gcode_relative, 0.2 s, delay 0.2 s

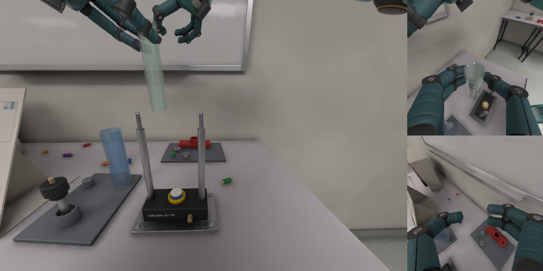R 587 -290 1175, 84 15 -52, 17 -99 0, 38, tips 0 -28 129, 12 27 130, -12 27 130. L 462 -177 1130, -12 -86 -50, -99 15 -1, 26, tips 0 21 145, 12 -21 146, -12 -23 147. Base. Head -41 21. Camera 178 -61 1059, 71 -61 -36, -65 -76 0

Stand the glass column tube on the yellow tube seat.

T2 G91 G1 X-17.9 Y7.7 Z-33.2 A-0.1 B-0.1 C-6.5 S11.4
